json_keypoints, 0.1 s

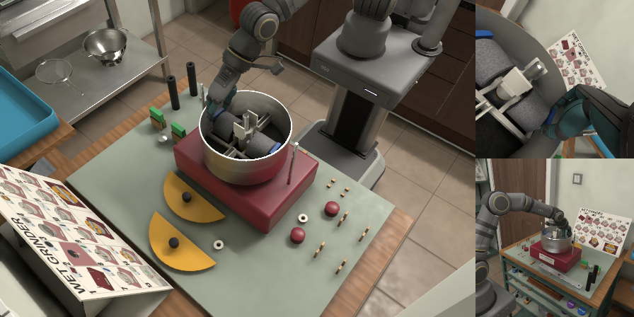R 614 -79 192, 4 -14 -99, 100 -2 5, 19, tips 12 18 104, 12 60 105, 5 38 52. Base. Camera 1038 337 828, -45 -38 -81, -65 76 0
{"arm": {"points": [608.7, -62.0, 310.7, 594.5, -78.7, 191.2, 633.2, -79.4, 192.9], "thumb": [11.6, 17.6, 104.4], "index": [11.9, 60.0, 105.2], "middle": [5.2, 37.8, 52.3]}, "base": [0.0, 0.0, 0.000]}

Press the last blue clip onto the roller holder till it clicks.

{"arm": {"points": [608.3, -61.6, 299.7, 601.9, -78.4, 180.5, 625.2, -78.9, 181.6], "thumb": [13.2, 39.6, 98.4], "index": [15.4, 38.8, 99.1], "middle": [5.2, 37.9, 52.3]}, "base": [-0.1, 0.0, 0.000]}
